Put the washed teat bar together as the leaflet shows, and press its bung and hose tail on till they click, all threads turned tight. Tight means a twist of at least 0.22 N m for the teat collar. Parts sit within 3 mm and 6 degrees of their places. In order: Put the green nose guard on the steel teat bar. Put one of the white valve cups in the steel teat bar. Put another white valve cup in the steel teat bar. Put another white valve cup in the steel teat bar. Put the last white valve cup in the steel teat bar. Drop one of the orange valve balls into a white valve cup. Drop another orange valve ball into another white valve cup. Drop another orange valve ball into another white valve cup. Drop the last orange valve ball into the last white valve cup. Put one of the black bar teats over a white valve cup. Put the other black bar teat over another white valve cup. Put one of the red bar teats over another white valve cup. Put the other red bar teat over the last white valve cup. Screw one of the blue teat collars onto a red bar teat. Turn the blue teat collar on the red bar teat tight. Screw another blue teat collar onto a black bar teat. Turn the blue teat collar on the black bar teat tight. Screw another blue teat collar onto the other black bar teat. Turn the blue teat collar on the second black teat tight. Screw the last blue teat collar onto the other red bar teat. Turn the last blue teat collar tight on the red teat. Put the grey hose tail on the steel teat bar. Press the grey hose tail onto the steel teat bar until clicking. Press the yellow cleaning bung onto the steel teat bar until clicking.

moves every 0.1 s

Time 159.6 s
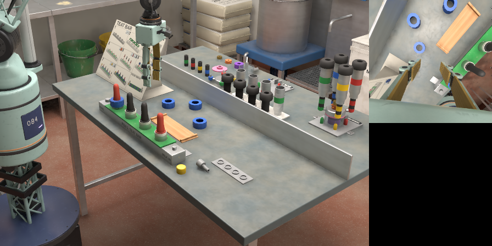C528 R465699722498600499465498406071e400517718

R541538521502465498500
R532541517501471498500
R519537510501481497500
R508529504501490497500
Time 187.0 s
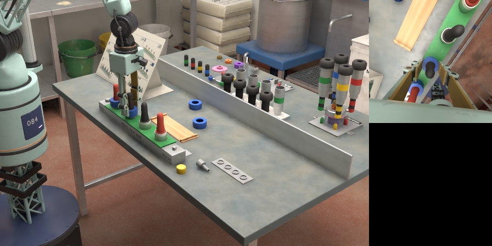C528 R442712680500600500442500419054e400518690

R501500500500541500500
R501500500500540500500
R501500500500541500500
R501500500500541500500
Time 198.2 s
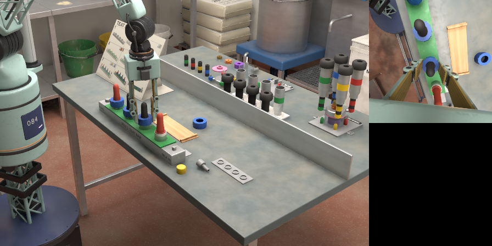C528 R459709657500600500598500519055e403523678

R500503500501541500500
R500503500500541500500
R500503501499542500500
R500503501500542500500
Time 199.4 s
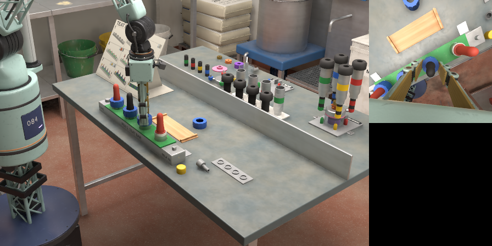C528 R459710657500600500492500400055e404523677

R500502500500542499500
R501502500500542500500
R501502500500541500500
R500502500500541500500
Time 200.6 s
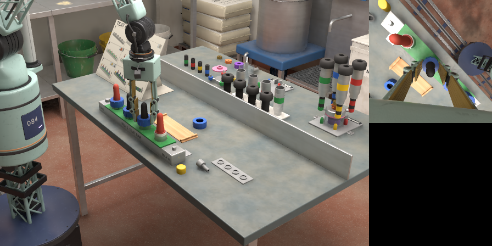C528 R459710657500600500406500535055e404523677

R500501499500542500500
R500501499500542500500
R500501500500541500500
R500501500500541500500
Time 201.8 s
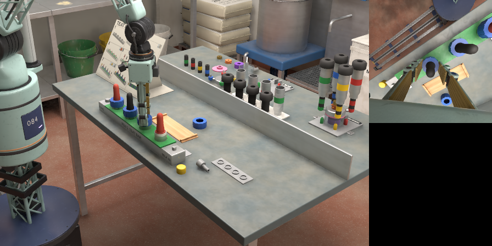C528 R459710657500600500507500600055e404523677

R499501500500499500508
hold
hold
R500500500500496500500
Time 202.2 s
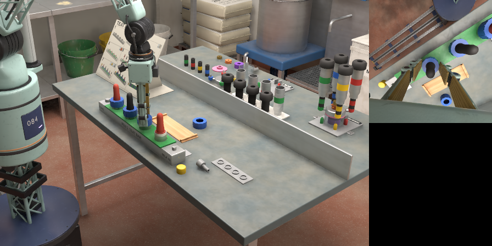C528 R458711657500600500506500600063e404523677

R501500500500482500500
R501500500500467500500
R500500500500460500500
R500500500500458500500
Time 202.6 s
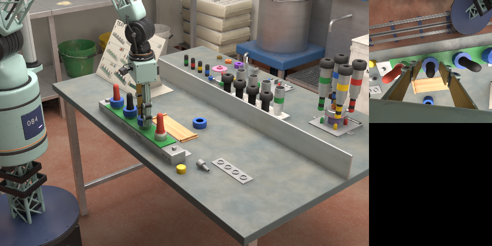C528 R459711657500600500459500591063e404523677

R500500500500459500500
R500500500500459500500
R500500500500460500500
R500500500500459500500
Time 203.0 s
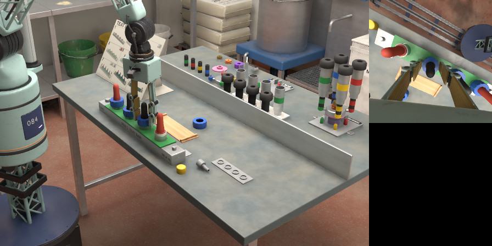C528 R459711657500600500414500550063e404523677

R500500500500459500500
R500500500500459500500
R500500500500459500500
R500500500500460500500
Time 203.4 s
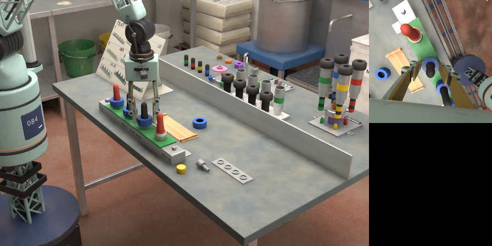C528 R459711657500600500400500491063e404523677

R500500500500460500500
R500500500500459500500
R500500500500459500500
R500500500500459500500
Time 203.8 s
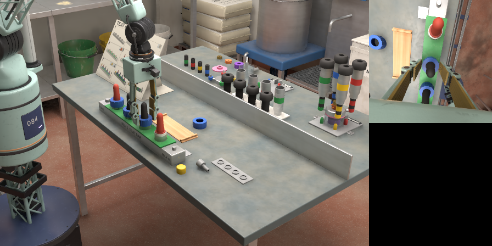C528 R459710657500600500424500435063e404523677

R500500500500460500500
R500500500500460500500
R500500500500459500500
R500500500500459500500
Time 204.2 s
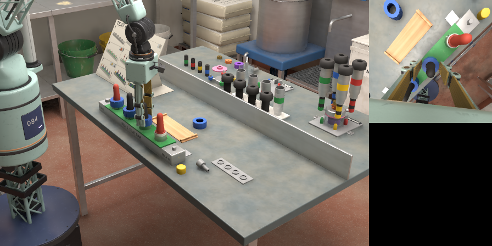C528 R459710657500600500475500403063e404523677

R500500500500459500500
R500500500500459500500
R500500500500459500500
R500500500500460500500
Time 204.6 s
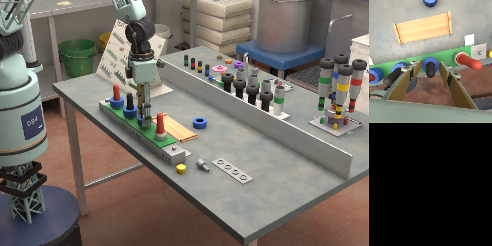C528 R459710657500600500536500407063e404523677

R500500500500460500500
R500500500500459500500
R500500500500459500500
R500500500500459500500
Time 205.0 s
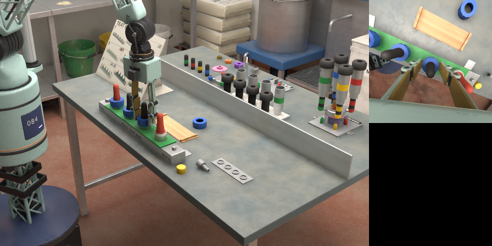C528 R459710657500600500583500445063e404523677

R500500500500459500500
R500500500500459500500
R500499500500460500500
R500499500500460499500
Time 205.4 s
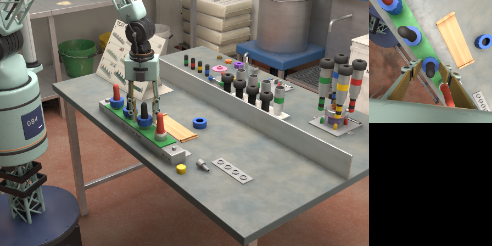C528 R459710657500600500600500503063e404523677

R500500500500459499500
R500501499500459500500
R500500500500459500497
R500500500500460500500
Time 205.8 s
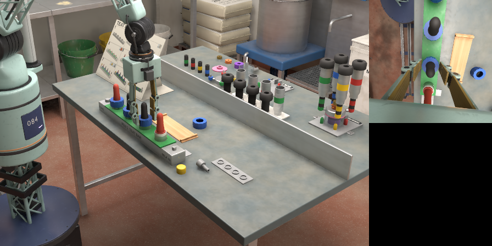C528 R459710657500600500580500560061e404523677

R500500500500460500500
R500500500500471500500
R499500500500488500500
hold
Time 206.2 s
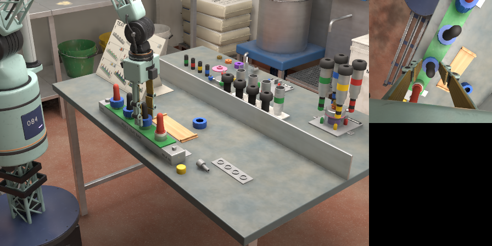C528 R458710657500600500555500583060e404523677

R501500500500500500491
hold
R500500500
hold
R500500500500501500500
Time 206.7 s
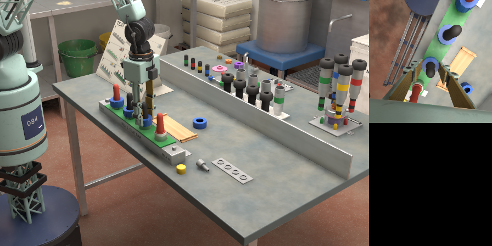C528 R459710657500600500555500583055e404523677

R500500500500513500500
R500500500500529500500
R500500500500538500500
R500500500500541500500
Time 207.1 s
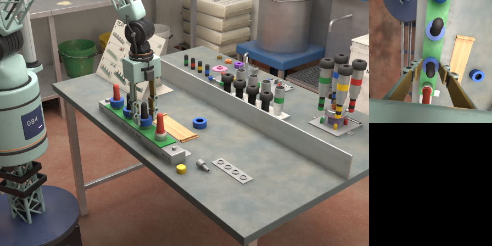C528 R459710657500600500585500552055e404523677

R500500500500541500500
R500500500500541500500
R500500500500541500500
R500500500500541500500
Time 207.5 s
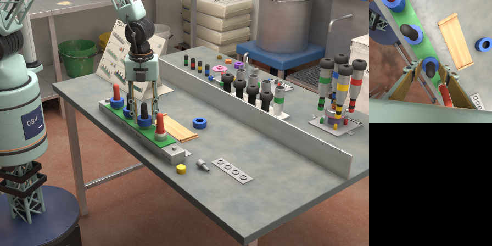C528 R459711657500600500600500493055e404523677

R500500500500541500500
R500500500500540500500
R500500500500541500500
R500500500500541500500
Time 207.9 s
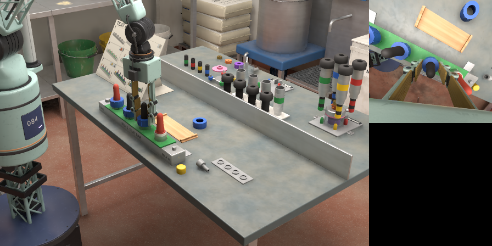C528 R459711657500600499577500436055e404523677

R500500500501541500500
R500500500501540500500
R500500500500540500500
R500500500500541500500
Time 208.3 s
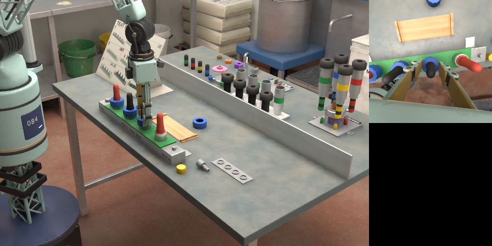C528 R459711657500600499527500404055e404523677

R500500500501541500500
R500500500500541500500
R500500500500541500500
R500500500501541500500
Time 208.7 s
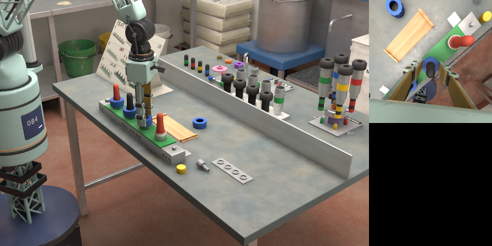C528 R459711657500600500466500406055e404523677

R500500500500541500500
R500500500500540499500
R500500500500540499500
R500500500501541500500
